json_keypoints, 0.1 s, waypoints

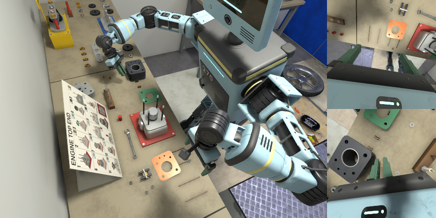R 470 -356 84, -33 34 -88, 70 71 1, 10. L 396 330 289, 0 0 -100, 0 -100 0, 110. Base. Camera 653 505 920, -30 -51 -81, -91 39 8
{"right": {"points": [510.0, -397.0, 189.6, 459.5, -367.1, 83.9, 480.6, -345.7, 84.1]}, "left": {"points": [396.0, 329.8, 408.8, 396.8, 264.8, 288.8, 396.2, 394.8, 288.9]}, "base": [0.0, 0.0, 0.000]}

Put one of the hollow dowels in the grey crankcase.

{"right": {"points": [509.3, -368.2, 213.0, 462.4, -334.9, 107.2, 476.5, -320.7, 107.3]}, "left": {"points": [396.6, 331.1, 408.7, 396.8, 264.8, 289.4, 396.5, 394.8, 288.0]}, "base": [-0.2, 0.2, 0.001]}
